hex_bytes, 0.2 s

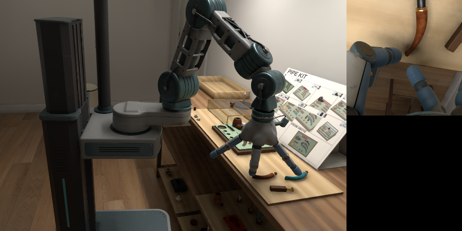R 270 426 681, 2 100 0, -31 0 -95, 18, tips 0 -18 157, 124 0 138, 0 18 158, -124 0 138. Base. Camera 474, 2 37 93, 100 -6 0

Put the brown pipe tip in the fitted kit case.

8197FE828800800800E35800800800800800800800800800800800800800800800
